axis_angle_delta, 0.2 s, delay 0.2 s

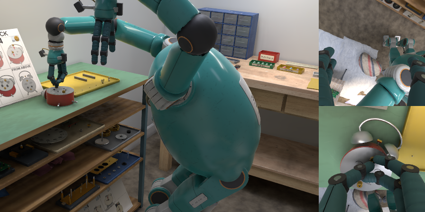R 560 -86 74, 1 -1 -100, -28 -96 1, 0, tips 0 -4 143, 12 11 145, -12 -10 127. L 248 362 328, 0 0 -100, 0 -100 0, 126, tips 0 75 145, 12 -74 147, -12 -74 147. Base. Camera 14 1334 559, 8 -93 -36, -99 -11 6

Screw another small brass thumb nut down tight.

right position: 0.0 0.1 -0.1; rotation: 0.90 0.14 0.42 0.2; gripper: 0.8; thumb: 0.0 -1.5 0.3; index: 0.0 1.0 0.0; middle: 0.0 -0.4 -0.2
left position: 0.0 0.0 0.0
base: 0.0 0.0 0.0
